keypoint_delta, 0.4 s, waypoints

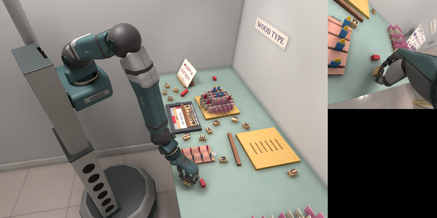R 56 785 447, -3 99 -14, 88 -4 -48, 14, tips 15 26 124, 15 67 125, 7 44 65. Base. Camera 824, -4 66 75, 100 5 0

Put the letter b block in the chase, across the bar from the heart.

R503470511514499491489501506t501517496i502484495m500501497 B500500500
